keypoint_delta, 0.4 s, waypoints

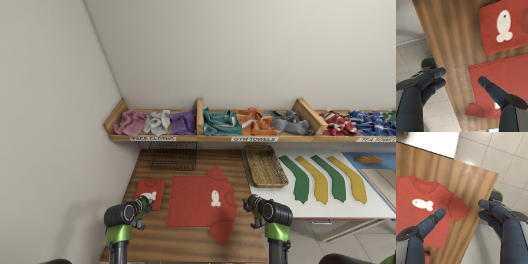R 252 793 258, 0 100 0, 34 0 -94, 60, tips 0 -39 146, 12 38 147, -12 38 147. L -248 793 253, 0 100 0, 32 0 95, 60, tips 0 39 145, 12 -38 146, -12 -38 146. Base. Head -1 43. Camera 1784, 0 68 73, 100 0 0

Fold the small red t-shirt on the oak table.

R500579499498501505502501497t500500499i500501500m500501500 L500579499502499505499500497t500501500i500500500m500500500
